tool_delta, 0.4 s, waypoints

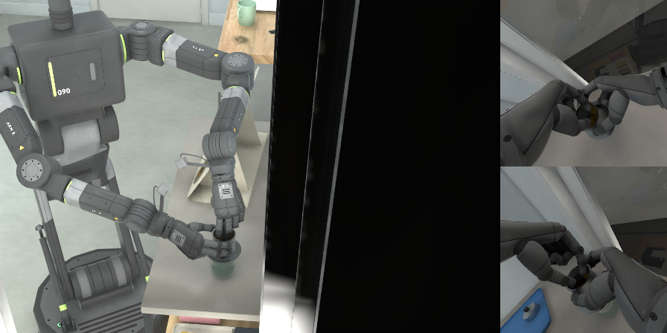R -40 1180 1273, 86 34 37, 40 0 -92, 52, tips 15 14 124, 24 81 126, 7 82 126, -10 43 56, -22 42 51. L -44 1153 1273, -1 100 2, -24 -2 97, 3, tips 11 -32 125, 24 -55 124, 7 -45 70, -10 -42 62, -22 -40 56. Base. Camera 1311, 2 60 80, 100 -3 0

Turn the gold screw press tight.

R500499500500500500485t502530493i499482497m499483496r500499500l501500500 L497499501500500500501t488500499i507495501m500500500r500500500l500500500 B500500500
